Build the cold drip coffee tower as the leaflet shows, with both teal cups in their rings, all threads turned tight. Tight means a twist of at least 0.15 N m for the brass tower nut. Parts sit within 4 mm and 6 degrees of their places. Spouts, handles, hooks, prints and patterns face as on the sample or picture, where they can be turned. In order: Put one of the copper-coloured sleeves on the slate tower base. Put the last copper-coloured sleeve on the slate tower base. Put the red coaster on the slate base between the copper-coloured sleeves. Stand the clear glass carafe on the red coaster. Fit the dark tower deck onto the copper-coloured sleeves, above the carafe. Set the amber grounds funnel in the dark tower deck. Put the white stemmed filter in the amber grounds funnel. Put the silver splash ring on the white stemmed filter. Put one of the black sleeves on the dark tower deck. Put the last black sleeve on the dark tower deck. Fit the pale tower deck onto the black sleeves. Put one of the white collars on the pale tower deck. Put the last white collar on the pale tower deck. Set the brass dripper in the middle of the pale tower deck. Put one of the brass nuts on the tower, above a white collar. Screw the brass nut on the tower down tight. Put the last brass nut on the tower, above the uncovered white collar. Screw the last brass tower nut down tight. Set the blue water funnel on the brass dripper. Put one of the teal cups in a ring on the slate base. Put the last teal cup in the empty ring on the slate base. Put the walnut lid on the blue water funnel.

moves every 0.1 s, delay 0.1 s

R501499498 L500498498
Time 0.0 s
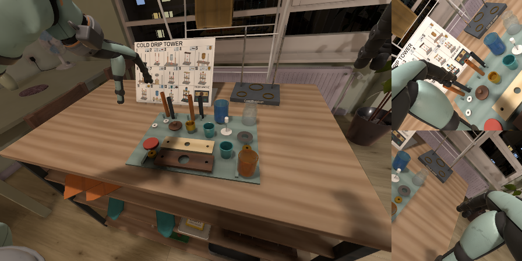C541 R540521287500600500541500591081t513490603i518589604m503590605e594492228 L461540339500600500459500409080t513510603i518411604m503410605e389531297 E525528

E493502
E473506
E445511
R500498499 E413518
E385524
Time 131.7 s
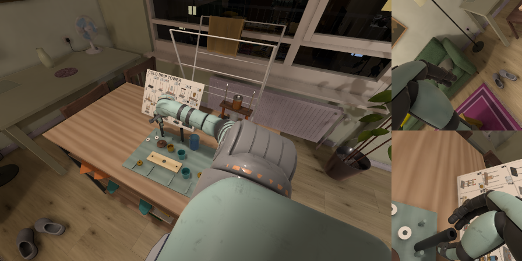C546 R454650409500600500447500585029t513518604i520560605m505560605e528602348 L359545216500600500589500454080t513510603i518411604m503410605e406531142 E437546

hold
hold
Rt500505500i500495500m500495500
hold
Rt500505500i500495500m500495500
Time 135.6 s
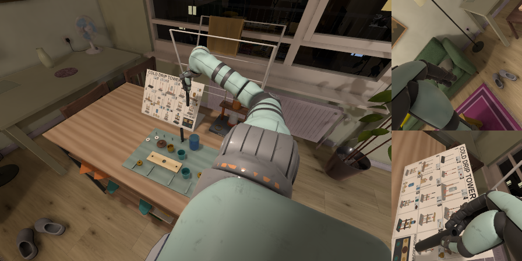C546 R494604423499600500456500590009t513528604i520549605m505550605e556578353 L359545217500600500589500454080t513510603i518411604m503410605e405531142 E437546

R541469513500504500500e511487498
R542470514500504499500
R543471514500504499500
R543471514501504500500
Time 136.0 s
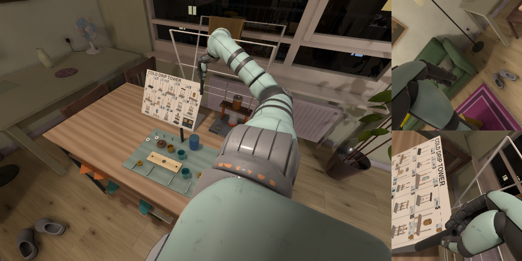C546 R512591429499600500461500592009t513528604i520549605m505550605e561572352 L359545217500600500589500454080t513510603i518411604m503410605e405531142 E437546

R544474514501504500500
R545478514500504499500
R544484514500504499500
R536494512501504499500
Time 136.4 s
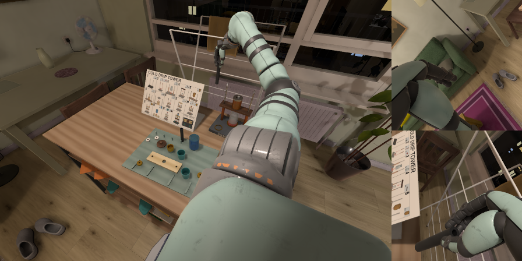C546 R531580436498600500466499594009t513528604i520549605m505550605e563566352 L359545217500600500589500454080t513510603i518411604m503410605e405531142 E437546

R525504508
R514507504
R505506500
R501502499500501500500
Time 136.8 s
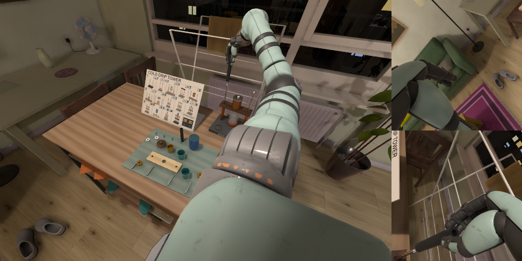C546 R542581440499600501469499595009t513528604i520549605m505550605e563565352 L359545217500600500589500454080t513510603i518411604m503410605e405531142 E437546

hold
R500498498
hold
hold
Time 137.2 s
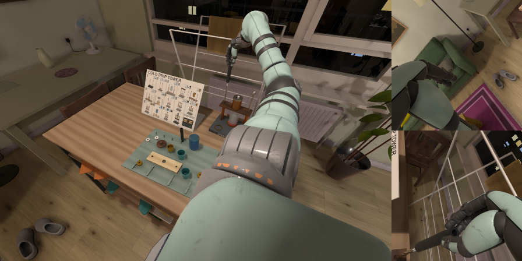C546 R543582440499600501470499595009t513528604i520549605m505550605e563566352 L359545217500600500589500454080t513510603i518411604m503410605e405531142 E437546

R500500498
R500502498
R501502498
R501502498
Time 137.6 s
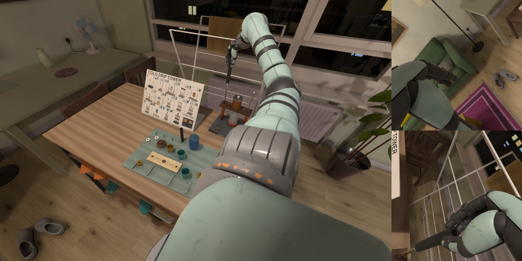C546 R542583440499600501470499595009t513528604i520549605m505550605e563566351 L359545217500600500589500454080t513510603i518411604m503410605e405531142 E437546

R500502499
R500503499
R500502498
R500501498
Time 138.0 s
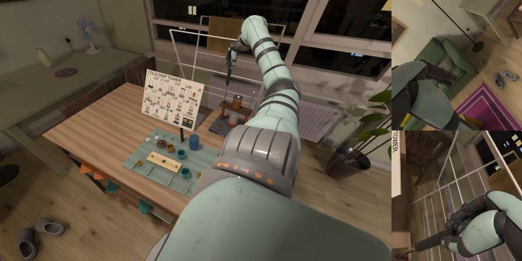C546 R543585440499600501470499595009t513528604i520549605m505550605e564568351 L359545217500600500589500454080t513510603i518411604m503410605e405531142 E437546

hold
R500499499
hold
hold
